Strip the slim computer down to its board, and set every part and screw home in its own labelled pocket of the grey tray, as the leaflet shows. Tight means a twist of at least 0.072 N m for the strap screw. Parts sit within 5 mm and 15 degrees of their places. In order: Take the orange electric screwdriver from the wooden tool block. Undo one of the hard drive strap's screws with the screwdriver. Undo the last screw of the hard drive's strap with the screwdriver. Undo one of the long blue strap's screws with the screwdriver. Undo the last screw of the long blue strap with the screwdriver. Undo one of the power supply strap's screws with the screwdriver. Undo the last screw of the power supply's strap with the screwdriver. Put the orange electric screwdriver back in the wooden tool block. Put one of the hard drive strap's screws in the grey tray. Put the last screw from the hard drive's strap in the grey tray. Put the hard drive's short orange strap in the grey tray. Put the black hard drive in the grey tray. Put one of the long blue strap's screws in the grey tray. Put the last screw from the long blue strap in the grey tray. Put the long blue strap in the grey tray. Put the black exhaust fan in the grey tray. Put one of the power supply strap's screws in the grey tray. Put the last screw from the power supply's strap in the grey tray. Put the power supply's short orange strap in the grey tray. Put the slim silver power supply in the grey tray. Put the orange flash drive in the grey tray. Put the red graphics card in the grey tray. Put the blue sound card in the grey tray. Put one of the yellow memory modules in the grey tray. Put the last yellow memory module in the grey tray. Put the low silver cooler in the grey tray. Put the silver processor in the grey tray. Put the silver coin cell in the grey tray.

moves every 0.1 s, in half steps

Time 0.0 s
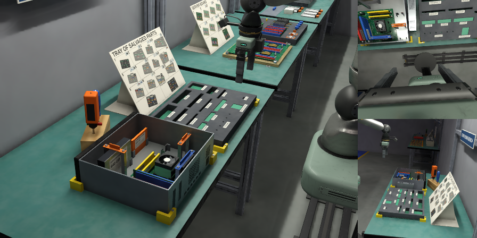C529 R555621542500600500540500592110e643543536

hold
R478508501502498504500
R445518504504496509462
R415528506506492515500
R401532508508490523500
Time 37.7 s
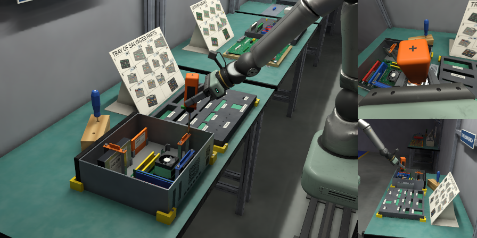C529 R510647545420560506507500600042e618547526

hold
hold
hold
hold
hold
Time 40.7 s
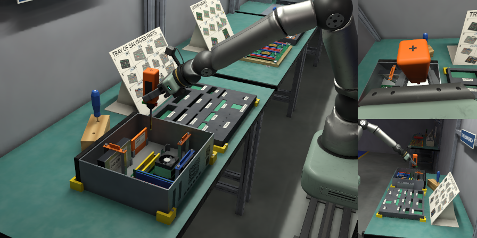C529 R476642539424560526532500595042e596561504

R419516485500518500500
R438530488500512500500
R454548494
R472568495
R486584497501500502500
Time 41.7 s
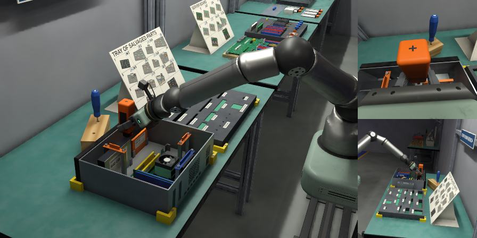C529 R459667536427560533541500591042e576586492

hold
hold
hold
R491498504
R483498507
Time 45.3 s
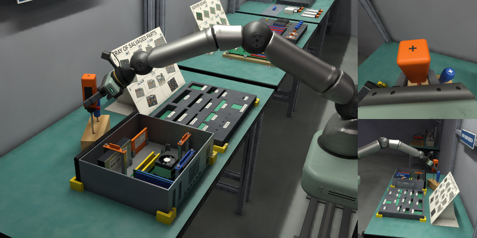C529 R427653547420560497497500600042e561592547

R501528502
R500536500
R502540499
R500542500
R500540500
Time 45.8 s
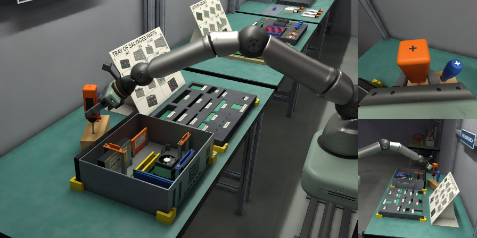C529 R427663548420560498497500600042e559596547

R500530500
R500520500
R500508500
R502500499
hold
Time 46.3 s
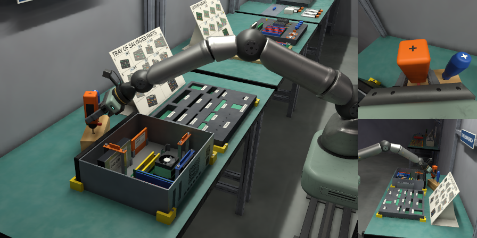C529 R427668548420560497497500600042e558598548

hold
R499502498500500500520
hold
hold
hold
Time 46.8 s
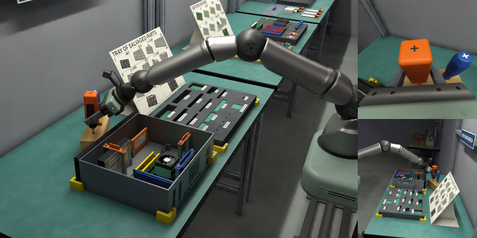C529 R427668547420560497497500600062e557598548

hold
hold
hold
R520484502
R542470501
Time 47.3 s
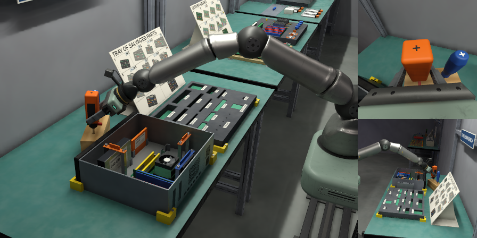C529 R430666548420560498497500600062e559596548

R551460502
R549466498
R555476491
R563488479
R575498467
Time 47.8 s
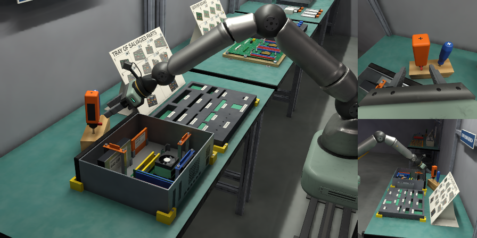C529 R446659544420560497497500600062e569579548

R584500463
R577500466
R559502474
R531502486
hold
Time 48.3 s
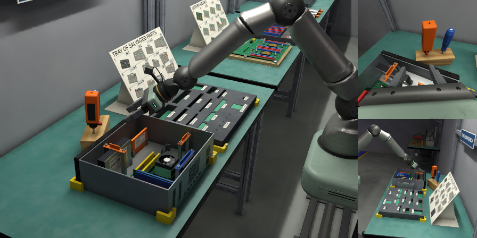C529 R461659538420560498497500600062e579568543

hold
hold
B500501500
B500508500
B501522500
B501537500
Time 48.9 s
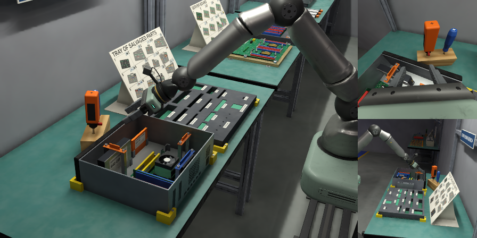C529 R460659535420560497497500600062e577568539

R498502496 B500549500
B501555500
B502556500
B501552500
B500542500
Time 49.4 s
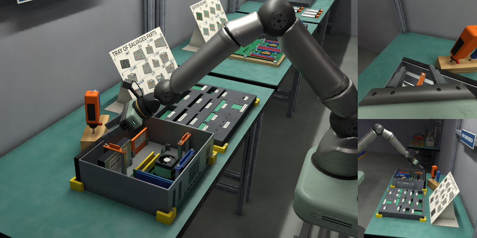C529 R448659508420560497497500600062e565568513

B501529500
B501514500
hold
hold
hold
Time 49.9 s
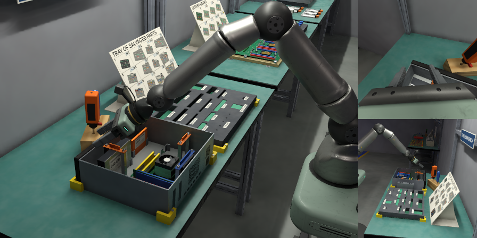C529 R444659501420560498497500600062e562568505

hold
hold
hold
R506502504500506489500
R515502509499510478500
R518502507499512472500
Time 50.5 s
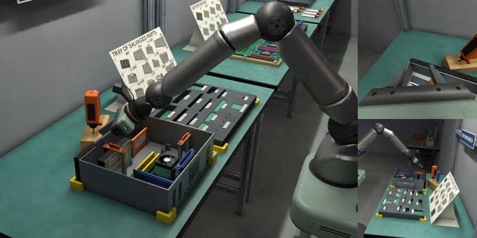C529 R446660501425566500501500600062e563567501

R518502512500516470500
R519502509499518468500
R521502508496516467500
R522502510496516467500
R521504508496516467460
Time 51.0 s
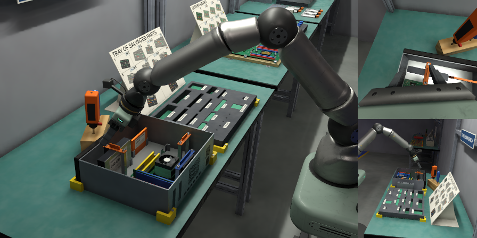C529 R452660504449586508516500599062e561569490

R519502505495516467460
R519502509493516468467
R518502507492516473500
R518502505493514475500
R515502504492510477500
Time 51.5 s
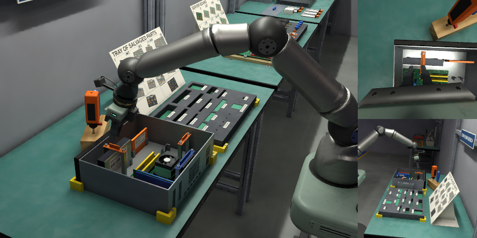C529 R457661506476597508530500595020e556574490

R512502503494510481500
R512502503495510483500
R512502502493508483500
R510502502494508485500
R510502502494506487500
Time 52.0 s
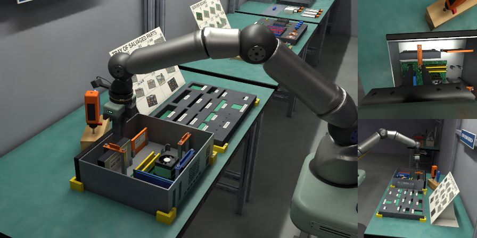C529 R460661507493600503538500592020e551580493

R511504504495506489500
R511510506496506491500
R510524502497502493500
R505532502
R503522501500500500500
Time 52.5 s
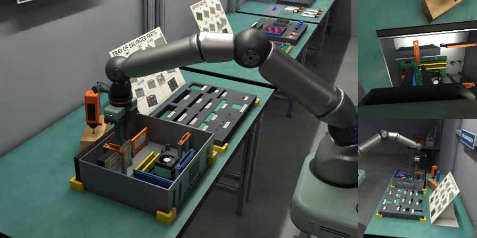C529 R463666508500600500541500591020e548583494

hold
R499500498
hold
R500504500
R500514500
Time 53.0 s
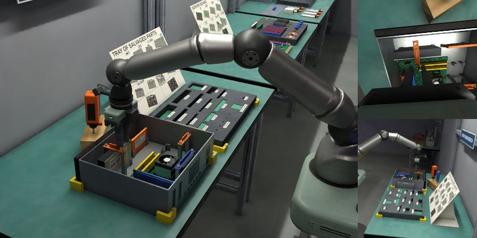C529 R463667507500600500541500591020e548583494

R498526501
R498532501500502500500
R501528502
R501516502
R500504500
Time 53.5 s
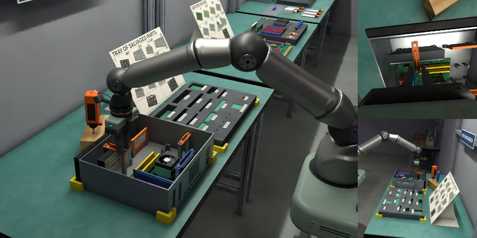C529 R463674508500600500542500591020e547585494

hold
R500500500500500500480
R500500500
hold
hold
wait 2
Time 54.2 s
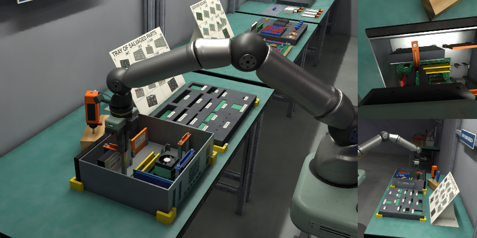C529 R463673508500600500542500591008e547585494

R501484502
R508470508
R526470524
R546480541
R564488557
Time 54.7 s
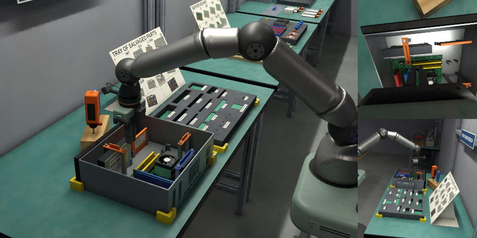C529 R470668514500600500542500591008e552579496

R575496568
R579500572
R580502574
R579504572
R579506572e536470522
